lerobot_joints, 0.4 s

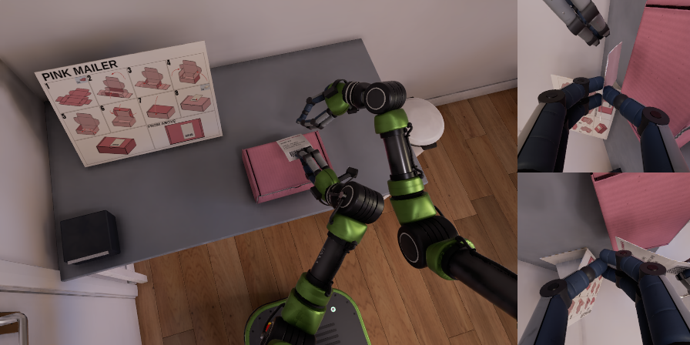R joints -1 27 85 29 -68 -155, 688 -68 906, 0 69 -72, -99 11 10, 0, tips 0 -5 145, 12 4 146, -12 3 146. L joints -43 10 107 -25 -99 45, 578 -27 925, 92 19 -33, -33 -4 -94, 0, tips 0 6 144, 12 -7 146, -12 -6 146. Torso joints 563. Base. Camera 269 222 1770, 32 -14 -94, -27 -96 5
{"right_j1.pos": -0.7, "right_j2.pos": 26.6, "right_j3.pos": 84.8, "right_j4.pos": 29.2, "right_j5.pos": -67.8, "right_j6.pos": -154.7, "right_grip.pos": 0, "right_thumb_x.pos": 0.0, "right_thumb_y.pos": -4.7, "right_thumb_z.pos": 144.5, "right_index_x.pos": 11.5, "right_index_y.pos": 4.0, "right_index_z.pos": 145.7, "right_middle_x.pos": -11.5, "right_middle_y.pos": 3.2, "right_middle_z.pos": 146.4, "left_j1.pos": -42.6, "left_j2.pos": 10.2, "left_j3.pos": 107.4, "left_j4.pos": -25.4, "left_j5.pos": -98.6, "left_j6.pos": 45.1, "left_grip.pos": 0, "left_thumb_x.pos": 0.0, "left_thumb_y.pos": 5.8, "left_thumb_z.pos": 144.2, "left_index_x.pos": 11.5, "left_index_y.pos": -6.7, "left_index_z.pos": 145.8, "left_middle_x.pos": -11.5, "left_middle_y.pos": -6.2, "left_middle_z.pos": 145.9, "t1.pos": 562.9, "forward.pos": 0.0, "left.pos": 0.0, "turn_left.pos": 0.0}

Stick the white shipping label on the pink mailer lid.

{"right_j1.pos": -0.7, "right_j2.pos": 26.6, "right_j3.pos": 84.8, "right_j4.pos": 29.2, "right_j5.pos": -67.8, "right_j6.pos": -154.8, "right_grip.pos": 0, "right_thumb_x.pos": 0.0, "right_thumb_y.pos": -4.1, "right_thumb_z.pos": 144.1, "right_index_x.pos": 11.5, "right_index_y.pos": 3.4, "right_index_z.pos": 146.0, "right_middle_x.pos": -11.5, "right_middle_y.pos": 1.3, "right_middle_z.pos": 145.3, "left_j1.pos": -42.7, "left_j2.pos": 10.8, "left_j3.pos": 106.7, "left_j4.pos": -25.2, "left_j5.pos": -98.4, "left_j6.pos": 45.1, "left_grip.pos": 0, "left_thumb_x.pos": 0.0, "left_thumb_y.pos": -6.6, "left_thumb_z.pos": 137.3, "left_index_x.pos": 11.5, "left_index_y.pos": 4.3, "left_index_z.pos": 140.8, "left_middle_x.pos": -11.5, "left_middle_y.pos": 4.7, "left_middle_z.pos": 140.8, "t1.pos": 562.9, "forward.pos": -0.1, "left.pos": 0.0, "turn_left.pos": 0.0}
